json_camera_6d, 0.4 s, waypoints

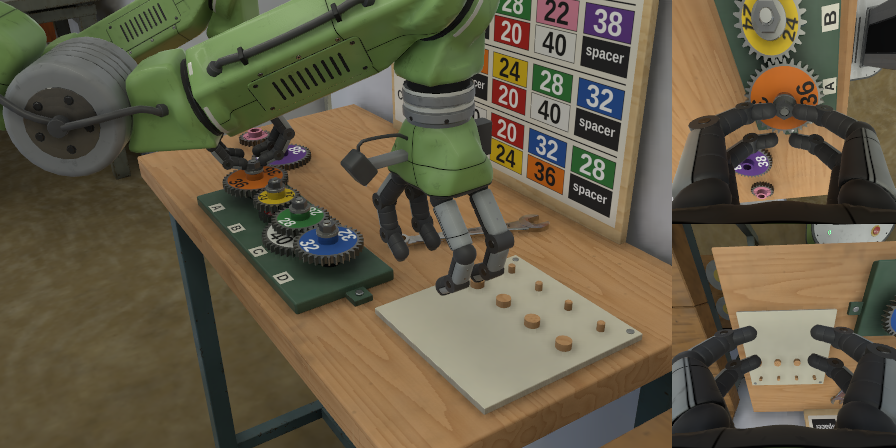R 96 40 678, 7 88 47, -47 -39 79, 55, tips 19 -35 135, 18 35 135, -18 35 135, -18 -35 135. L -122 -88 1047, 7 88 47, -95 20 -23, 14, tips 18 15 131, 18 -15 131, -18 -14 130, -18 13 130. Base. Camera 466, -7 -88 -47
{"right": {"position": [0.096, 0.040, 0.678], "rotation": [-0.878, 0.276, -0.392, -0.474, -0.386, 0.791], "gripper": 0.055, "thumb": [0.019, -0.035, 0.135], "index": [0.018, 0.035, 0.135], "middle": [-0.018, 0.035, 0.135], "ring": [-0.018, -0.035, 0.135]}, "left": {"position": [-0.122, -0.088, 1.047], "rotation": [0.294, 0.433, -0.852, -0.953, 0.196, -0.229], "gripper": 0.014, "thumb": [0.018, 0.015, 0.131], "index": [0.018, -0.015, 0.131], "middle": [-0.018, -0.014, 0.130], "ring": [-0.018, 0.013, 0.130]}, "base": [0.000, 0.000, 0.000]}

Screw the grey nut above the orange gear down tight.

{"right": {"position": [0.096, 0.040, 0.678], "rotation": [-0.878, 0.278, -0.390, -0.473, -0.382, 0.794], "gripper": 0.055, "thumb": [0.019, -0.035, 0.135], "index": [0.018, 0.035, 0.135], "middle": [-0.018, 0.035, 0.136], "ring": [-0.018, -0.035, 0.135]}, "left": {"position": [-0.110, -0.088, 1.047], "rotation": [-0.424, 0.453, -0.785, -0.903, -0.147, 0.403], "gripper": 0.000, "thumb": [0.018, 0.000, 0.121], "index": [0.018, 0.008, 0.116], "middle": [-0.018, 0.008, 0.116], "ring": [-0.018, -0.009, 0.116]}, "base": [0.000, 0.000, 0.001]}
